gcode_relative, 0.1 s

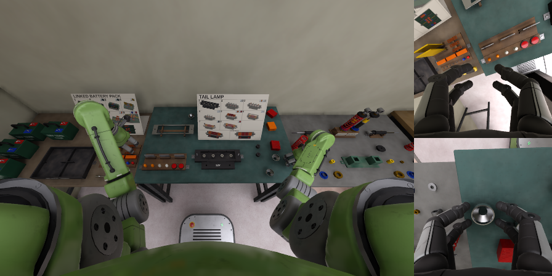R 444 -512 28, 0 0 -100, 0 100 0, 45, tips 18 -30 147, 18 31 146, -18 31 146, -18 -31 146. L 433 365 249, 14 7 -99, -42 -90 -12, 40, tips 18 28 146, 18 -28 146, -18 -28 146, -18 28 146. Base. Head 0 57. Camera 103 -1 821, 54 0 -84, 0 -100 0

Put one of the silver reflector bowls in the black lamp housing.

T1 G91 G1 X0.0 Y0.0 Z0.0 A0.0 B0.0 C0.0 S23.8
T1 M100 (thumb) 0.0 3.6 0.0
T1 M100 (index) 0.0 -2.6 0.0
T1 M100 (middle) 0.0 -2.6 0.0
T1 M100 (ring) 0.0 2.6 0.0
T2 G91 G1 X0.0 Y0.0 Z0.0 A0.0 B0.0 C0.0 S40.0
